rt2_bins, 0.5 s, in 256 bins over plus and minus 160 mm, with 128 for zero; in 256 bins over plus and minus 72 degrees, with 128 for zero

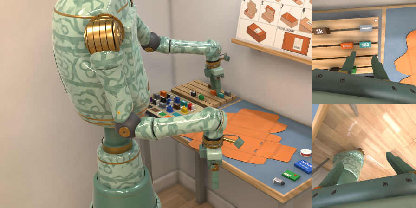R 362 -308 58, 0 0 -100, 0 -100 0, 110. L 445 424 51, 9 3 -100, 35 -94 0, 41. Base. Camera 248 -1554 927, -5 90 -43, 100 2 -7

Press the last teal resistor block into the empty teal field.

0 128 128 128 128 128 128 0 143 136 124 128 128 153 160 128 128 128
